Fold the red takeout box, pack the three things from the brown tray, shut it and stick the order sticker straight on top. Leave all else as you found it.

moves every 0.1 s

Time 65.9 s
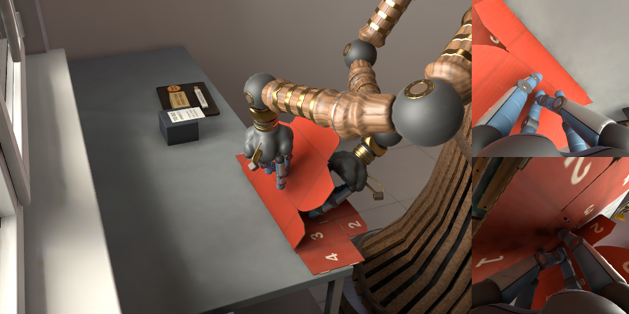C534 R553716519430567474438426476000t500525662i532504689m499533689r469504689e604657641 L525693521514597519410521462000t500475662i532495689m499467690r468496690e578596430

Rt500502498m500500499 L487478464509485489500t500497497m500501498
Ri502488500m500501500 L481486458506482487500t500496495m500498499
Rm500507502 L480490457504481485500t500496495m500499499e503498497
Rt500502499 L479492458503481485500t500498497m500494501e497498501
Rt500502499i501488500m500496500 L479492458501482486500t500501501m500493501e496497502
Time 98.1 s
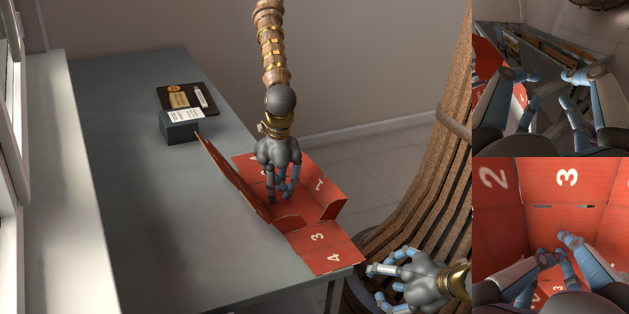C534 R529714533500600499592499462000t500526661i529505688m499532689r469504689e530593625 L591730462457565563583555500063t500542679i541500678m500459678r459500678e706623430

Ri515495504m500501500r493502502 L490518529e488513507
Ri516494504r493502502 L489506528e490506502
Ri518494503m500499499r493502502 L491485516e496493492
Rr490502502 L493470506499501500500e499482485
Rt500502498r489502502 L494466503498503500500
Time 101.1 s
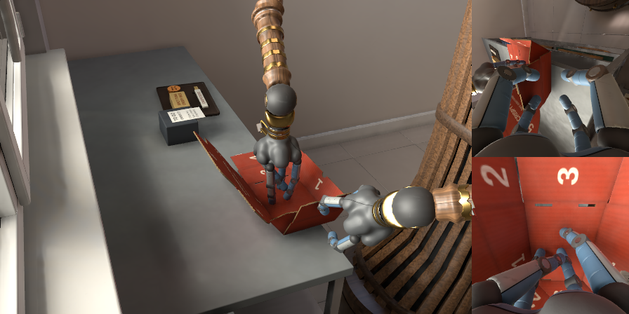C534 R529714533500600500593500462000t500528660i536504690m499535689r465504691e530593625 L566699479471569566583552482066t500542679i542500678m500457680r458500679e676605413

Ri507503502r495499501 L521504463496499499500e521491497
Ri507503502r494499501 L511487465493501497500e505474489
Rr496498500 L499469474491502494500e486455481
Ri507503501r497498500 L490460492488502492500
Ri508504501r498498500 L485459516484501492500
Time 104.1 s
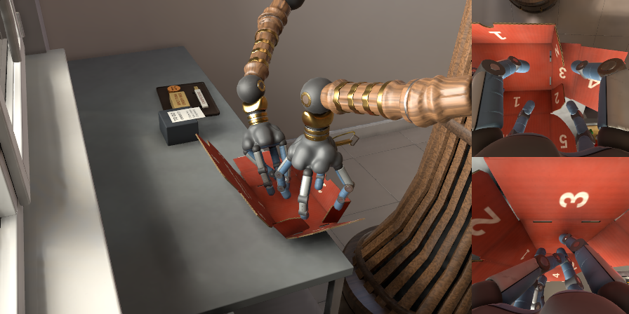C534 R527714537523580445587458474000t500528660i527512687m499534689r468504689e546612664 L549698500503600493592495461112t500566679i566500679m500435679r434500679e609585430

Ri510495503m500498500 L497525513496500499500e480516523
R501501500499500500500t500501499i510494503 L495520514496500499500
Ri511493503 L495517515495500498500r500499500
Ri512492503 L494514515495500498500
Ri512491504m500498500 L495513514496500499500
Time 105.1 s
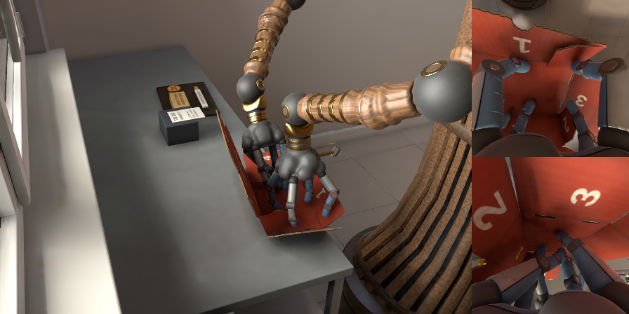C534 R527713537523580444586457474000t500528660i527506688m499536690r468504689e546613665 L545714511508598480592485463110t500566678i565501678m499436679r436501679e594597451

R501492502i520491504 L500510499m500499500r497495501
R500480506i519492504m500496499 Lm502497500r497495500
R497469513502501501500t500501499i515496502e493478515 Lt500501501i503497501m503496501r496495500
R493463521504502500500i496504499e491469519 Lm503496501
R487471532508505499500i488507498e492468519 Li504496501m503495501r495495500
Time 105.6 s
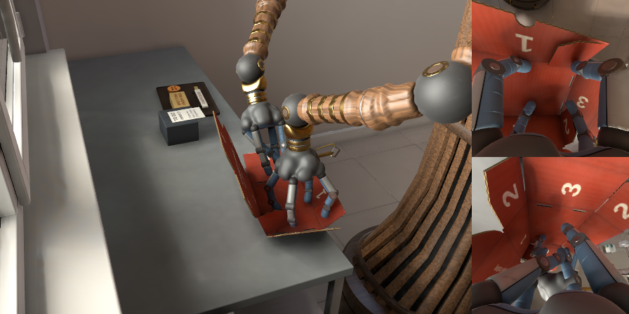C534 R525699545521582447586459470000t500527661i543501691m499535690r468504689e544603672 L544715511508598482592486463110t500565679i564502678m498436678r435501679e594597450

R482483540511507499500i488506498m500498500e494470517
R480490543512508499500e495471515 L502508498498501499500i505495502m504495502
R480492544512509499500i496501499m500497500e495472512 Lt500502500m504494502r496495500
R484493536511507500500t500501499m500496499 Li506495502
R488495526508505500500t500501500
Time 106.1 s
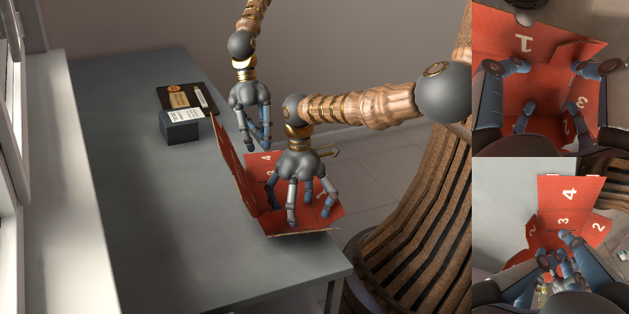C534 R515694568515592463579467449000t500527661i532505689m499536690r468504689e542587681 L544715511507598481592486463110t500565679i564501678m499435678r433500679e594597450

R494497514505503500500 Lt500503501m505494502
Li507495502r497495501
Rt500503498m500497499 L501508499i507494502m505493502
Rt500502498 Li507494502
Rt500501500m500498499 Lt500503500i508494502
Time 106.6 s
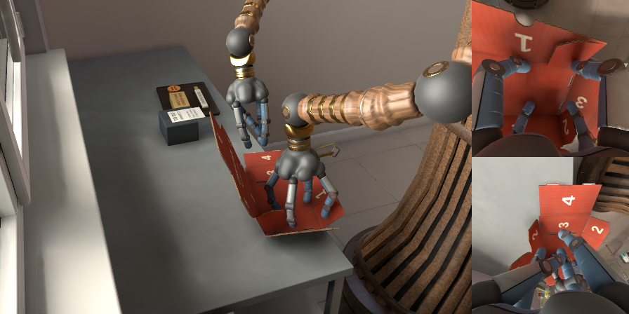C534 R513694570514593465579468447000t500528660i532505689m499536690r468504689e542585682 L544714511507598481592486463112t500566679i565501679m500434679r433500679e594597450

Rt500499501m500498499 Lr498495500
R501500499t500501499
R501500498t500501500m500494498 Li508494502
Rm500493498
Rt500501499m500495499 Li509494502r499495500
Rm500497499 Lm504493502
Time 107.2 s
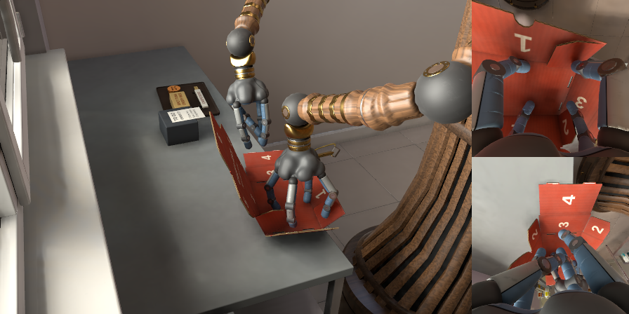C534 R514694570514593465579468447000t500528660i532505689m499534689r468504689e542585681 L544714511507598482592486463113t500566679i565500679m500434679r433500679e594597450

hold
R502504498503500501500 Lt500502500m504493501
R505512494509500503500m500498500 Li510495501
R508520489515500506500 Lm504494501
R511527485521500508500e473491440
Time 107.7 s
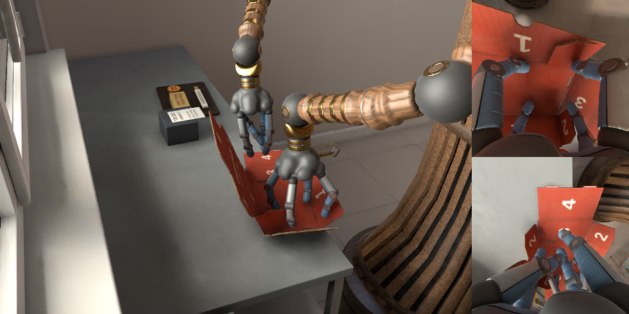C534 R516701568508598481580482443000t500528660i532505689m499535689r468504689e537583672 L544714511507598482592486463114t500566679i565499679m501433679r433499679e594597450

R510528485520501509500m500495499e476494436 Lr499497500
R507522489514501507500e486502451 Lm503495501
R505517495508500504500 Lt500502500i510496501
R503516499
R501515501t500501499 Lm502495501
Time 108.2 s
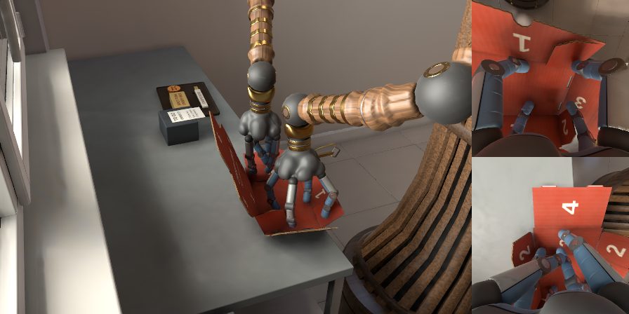C534 R518713564500600500580500441000t500528660i532505689m499534689r468504689e530585651 L544714511507598482592487463114t500567679i566499679m501433679r434499679e594597450

R500514501 Lm501495501r499497500
R500512500 L502504499
R501511499500500500500t500501499r501499500 L501493498i510497501m501496501
L498480498t500501500m500497500r499499500
L496470497t500498500i495503499m499504499r504502499e495482496
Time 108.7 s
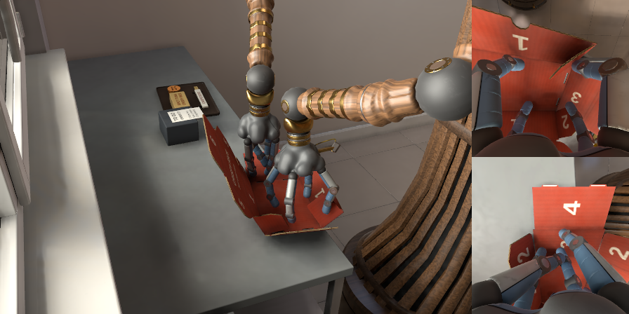C534 R518714564501600501580500441000t500528660i534505690m499534689r470504689e530586650 L544708510508598480592485463119t500568679i575496680m502429680r433497679e594595449

Rt500500499m500496498 L497465495t500490499i481504497m498515497r513503498e497478492
Ri497501500m500497498r498499501 L498461492t500483497i469503494m498526495r524503495e500477489
Rt500499500m500498499 L498462491t500502500i499501500m499499500r496501501e502478488
Rt500503496m500501500r497499501 L499467491e502481490
Ri501501500r496499501 L500477493e501485493
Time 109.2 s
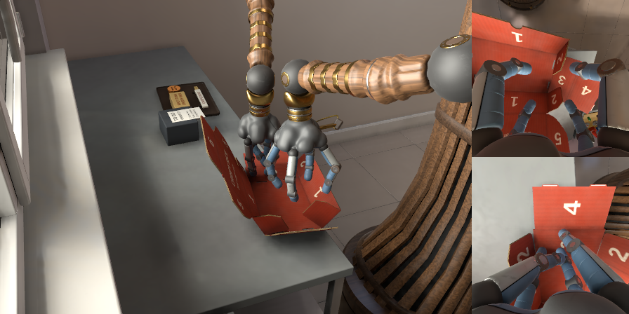C534 R518714564501600501580500441000t500527660i533505690m499533688r471504689e530586650 L543691506508598480592485463104t500563678i561500678m500439678r439500678e594582443

Rt500503498i499501500m500501500 L500489496e500495498
Rt500500501r495499501 Le499500501
Ri500501500m500499500r494499501
hold
Ri499502499r493499502
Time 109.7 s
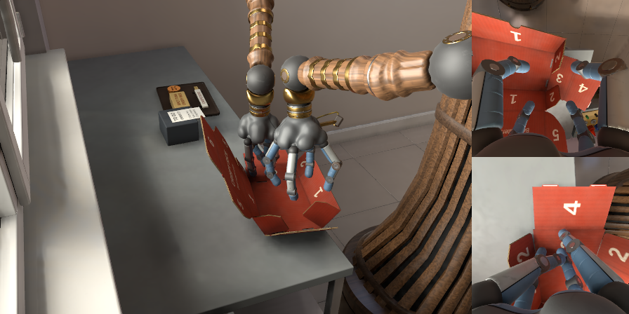C534 R518714564501600501580500441000t500529659i533505690m499535688r470504689e530586650 L542688505508598480592485463112t500566679i566500679m500434679r434500679e594580442

Ri500502499
Rm500498500r493499502 L501501499
Rt500501500i497502498
Rr488499502
Ri496501498r489499502
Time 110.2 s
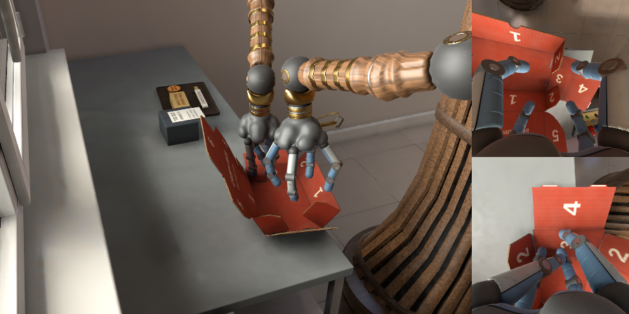C534 R518714564500600500580500441000t500529660i533505689m499535689r471504690e530586650 L543688505508598480592484463112t500566679i566500679m500434679r434500679e595581442

Ri500501500m500497500r490499502
Rt500499500
Ri501502501m501496500r489499501 L501499498501500500500
R501510501501499501500t500501499i500502501 L503499497502500501500
R500510500500498501500t500501500i498502500m501496499r489499501 L504499496502500501500
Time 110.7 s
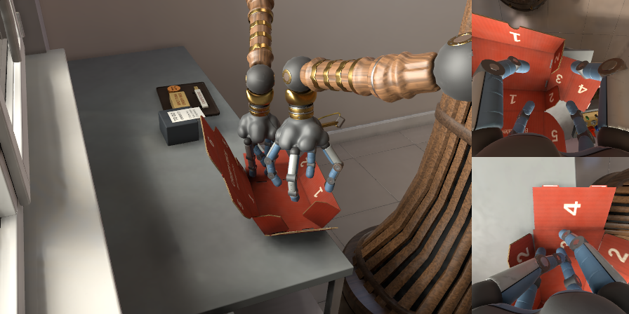C534 R518714564501600500581499442000t500528661i533506690m499534690r468503690e530586650 L543688504508598482592486463112t500566679i566500679m500434679r434500679e596581440

R500511500500497501500i495501499m501496499r490500501 L505499494503500501500
R499511500500497501500t500502499r489500501 L505499493503501501500
R498511500500496502500t500499500r489501501 L505499493504501502500
R497510499499495502500t500499501i494499499r488501500 L505499492504500502500
R496511499499495501500t500499501i494498499 L506499491505500502500
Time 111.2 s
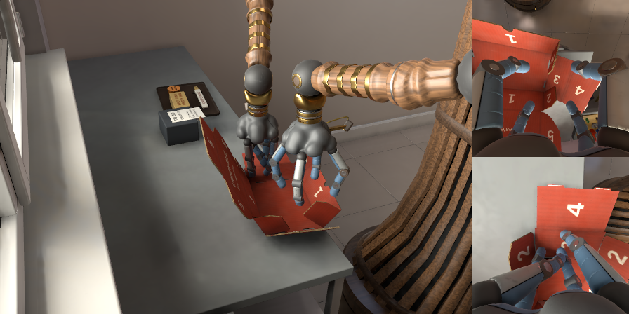C534 R516714564501600500585499448000t500528660i534509690m499535690r468503690e530586649 L546687500504599488592491461112t500566679i566500679m500434679r434500679e603581433

R497511500500495501500t500500499i493497499m500497499r486501500 L507498491505501502500
R497511499500494501500t500501499i493495499m500499499r486501500 L507498491504501502500
R498510499500495501500i496494499m501499499r491501501 L506499492504501501500
R498510499499495501500t500499500i497493499m502496499 L505499493504501501500
R498510500499496501500t500501499m502497500r495501502 L505499495504500501500
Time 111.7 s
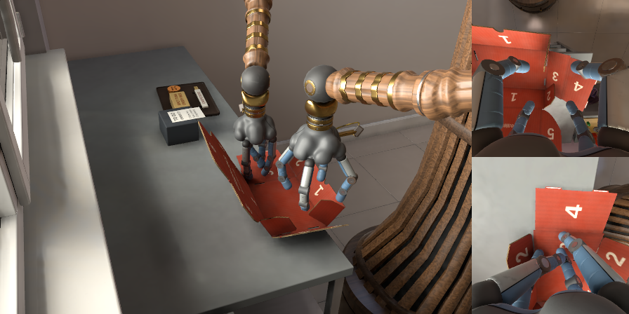C534 R514714563501600500590499456000t500528660i529508689m499534689r461503688e530586648 L549687496501600497591498459112t500566679i566500679m500434679r434500679e613581426

R499510500500497501500t500500499i498493500r497502502 L504499495503500501500e509498493
R500510500500497501500t500501499i499492500m501495499 L503499496502500501500
R500510501t500499500i499491500m500497499r497502502 L503499497
Rt500499501r497503502 L502500499501500500500
Ri499491500m500499500r498504501
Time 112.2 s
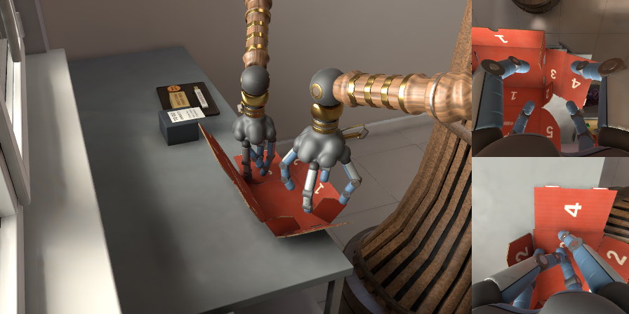C534 R514714562500600499591500458000t500526661i530506689m499533689r464502690e529585647 L550686494500600500591500459112t500566679i566500679m500434679r434500679e617581423

Rt500501499m500498499r498504501
Rt500501499i500493500r498504501
Rm500497499r499504501 L499500500
Rt500501499i501495500m500499500r498504501 L494503497499503500500
Ri502495500r499505500 L488508494499505500500
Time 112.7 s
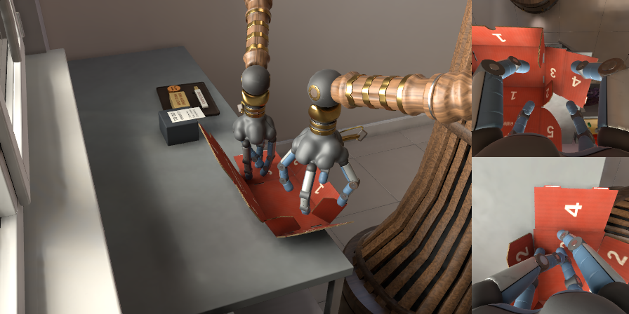C534 R514714562499600499591500458000t500527660i530504689m499533689r466502690e529585648 L548687493500600499590500456112t500566679i566500679m500434679r434500679e616581423

Ri502496500r497505500 L489517498498504499500
Rr499505500 L495525505497501499500
Rt500501499i502496501m500497499r499505500 L498529508496500499500e485515516
Ri502496501r500505500 L498529509496500499500e483514518
Ri502497501 L497526509495500499500
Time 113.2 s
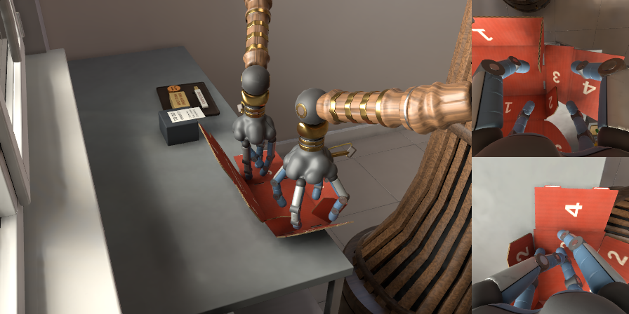C534 R513714562499600499591500458000t500527660i530504689m499533688r466503690e529585648 L546702495503600493589494454112t500566679i566500679m500434679r434500679e609587430

Ri502497501m500498500 L497522509495500499500
Rm500499500r499505499 L497519511496500499500
Ri503497501m500498500 L497516513495500499500
Rt500502499i504497501m500497499r501505499 L496512515495500499500
Rm500496499 L495508517496500500500
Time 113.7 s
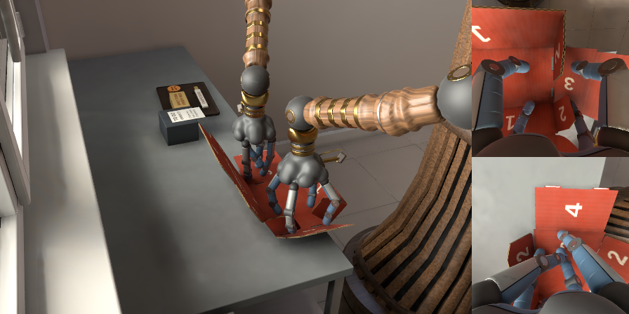C534 R513714562500600499591500458000t500528660i530505689m499533689r465503690e529585647 L543711502505599484589488455112t500566679i566500679m500434679r434500679e601594441

Rt500501500i505497501r500505500 L495507517497500500500e483505521
Rm500497499r502505499 L496509515497500499500
Rt500502499i505497501 L498510509497500499500
Rt500500499i506497501r503505499 L499511504498500500500
Rm500498500r504505500 L500509501499500500500
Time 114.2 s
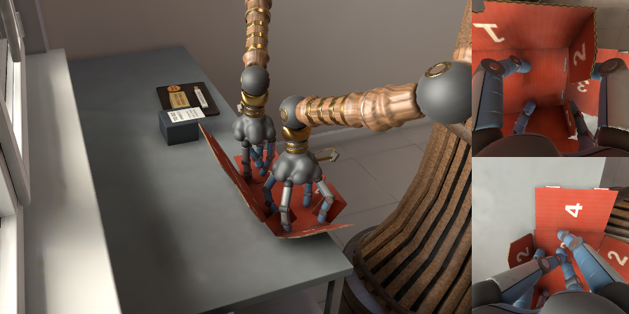C534 R513714562499600499591500458000t500528660i530505689m499533688r465503690e529585647 L542715507506598481589486456110t500566679i564502678m498436678r434500679e595597449

Rt500501499i506498502r505505500 Li502498501
Rt500501500i505498501 Li503497502m503496502
Ri507498502m500496499 Li503496502
R503509502t500502498m500495499r505505498 Li504495502m503495502
R502500503t500500499r506505498e499497498 Lm504494502
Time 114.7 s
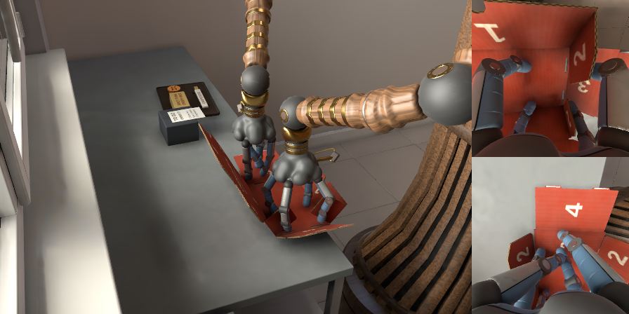C534 R514714562500600499591500458000t500528660i530504689m499534689r468505690e529585647 L542715508506598482589487456109t500566679i564503678m498437678r434500679e595597449

R501489505500499499500t500501499i508498502r504505498e498489504 Li505494502m504493502
R491483513492505496500t500500499i508499501m500499499r499499500e502487526 Lm504493502
R481485523483512493500t500499500i498502499m500499499r497496501e514500555 Li505493502m504492502
R474490531478515490500t500499500i495502499m500500499r497496501e527519569 Li505492502m504491502
R470494532476515488500t500502498m500498500e535533564 Li505492502m504491502
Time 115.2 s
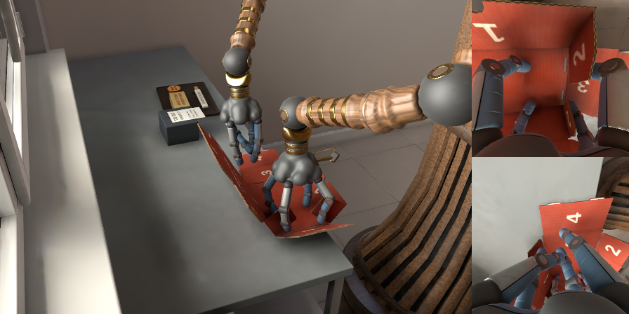C534 R505708572509596474581478446000t500526661i534505690m499533688r469504689e535584668 L541715507506598482589487456111t500566679i565501678m499436678r434500679e595597448

R465498522479508488500t500503498m500499500e533546537 Li506492502m504491502
R462501509484498490500t500503498m500499500e524555502 Lm505491502
R466505498488491493500m500497499e509545475 L502509497497500499500
R473507490492488496500t500501499e495526459
R476506486494486498500t500501500e487514449
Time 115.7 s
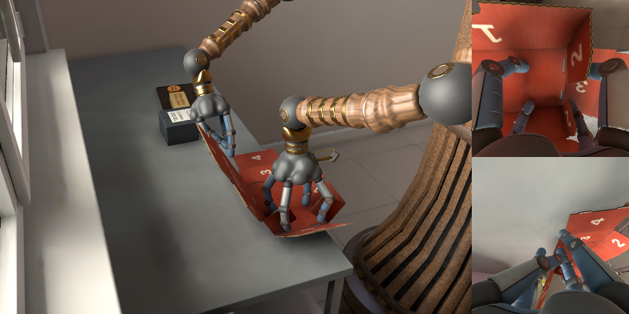C534 R489709574526585454579454460000t500528660i532505690m499533688r468504689e544606667 L541714507506598482589487456112t500566679i567499679m501434679r434500679e596597448

R479506482495486499500m500498500e486508443 Li505495502
R489506471497491500500e489506448
R501504463499497501500t500501499e493505461 Lm503492501
R516502475500499501500m500496499e500504491 Li505495501
R527500494500500501500m500495499e507504520 Lm502492501
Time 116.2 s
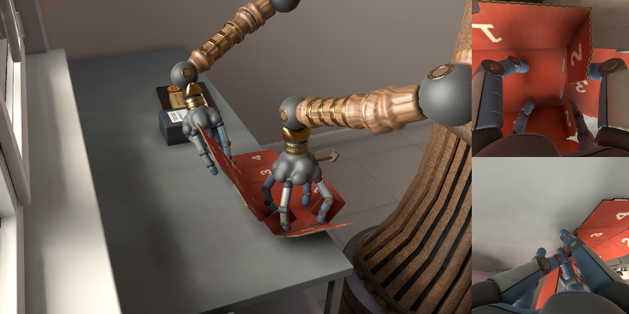C534 R488712560534582454583451474000t500528660i532505690m499534689r468504690e539609648 L541715507506598483589487455112t500566679i567499679m501434679r434500679e596597448

R533499506498503502500e513505541
R534499509497506504500e518505548 Li504496501
R532499506501510504500e517501542
R531499501505514502500t500501499m500500499e510494531
R527500498507518499500m500500499e502488520
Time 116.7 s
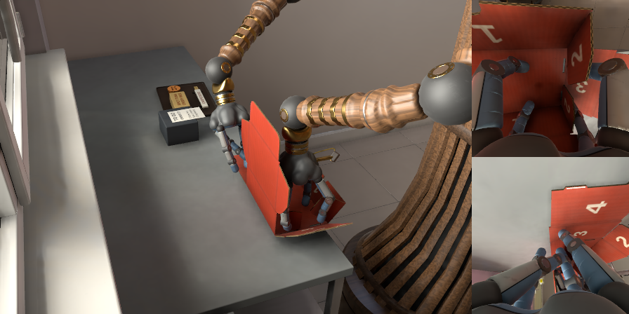C534 R504712563520585451579457457000t500528660i532505690m498533688r468504690e547609672 L541715508506598482589487456113t500566679i566499679m500434679r433500679e596597448

R523501496509521496500m500498499 Li505497501
R520502495510524494500t500500499m501500500
R518502494510525491500 Lm502493502
R517501493510526489500t500499500m500501500 Li505497502
R516501492509528490500t500503498m500499500e492494490
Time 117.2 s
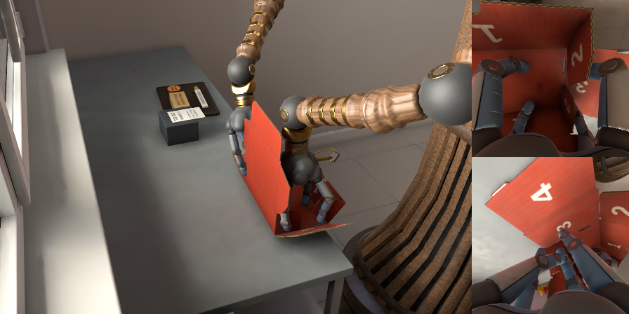C534 R514713560512591460543459420000t500527660i532505690m499533688r468504690e545603674 L541715508505598482589487456112t500566679i566500679m500434679r433500679e596597448

R515501490509529491500t500502499m500500501e493496489 Lm501492502
R515501488509530491500t500502498m500498500e494501487 Lr501499499
R514501486508530492500t500500499m500498500e496505487
R513500484507530494500t500500499m500499499
R512499483507530495500t500501499 Lm503491501
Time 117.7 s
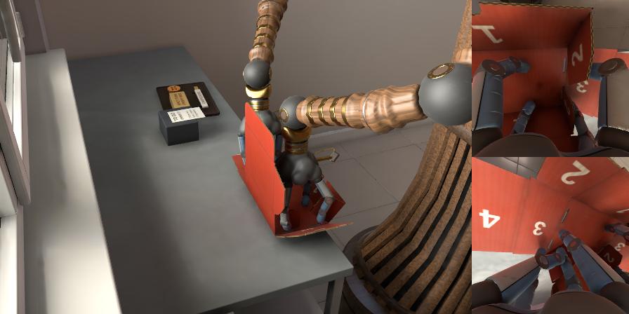C534 R521713555505594466485467407000t500527660i532505690m499533688r468504690e544604671 L541715508506598482589487456112t500566679i565500679m499434679r434500678e596597448

R510500483506530496500t500502499m500498499 Lr501499500
R508500485505528497500m500499500 Li507497501
R506499487504522498500e502513486 Li507498501
R504500491503515499500t500501500m500499500e500507489 Lm503491501
Re500505493 Lr501500501
